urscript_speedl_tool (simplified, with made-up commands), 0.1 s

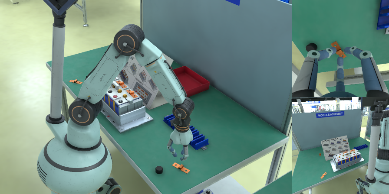R 153 1094 1166, 0 100 1, 99 0 -15, 25, tips 0 -21 147, 18 10 147, -17 10 147. Base. Camera 1153, 0 56 83, 100 0 0

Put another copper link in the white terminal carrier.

speedl(in_tool([-0.060, 0.024, 0.059, 0.00, 0.00, 0.00]), a=5)
rq_move(211)
set_thumb([0.000, 0.000, 0.000])
set_index([0.000, 0.000, 0.000])
set_middle([0.000, 0.000, 0.000])
set_base([0.000, 0.000, 0.00])
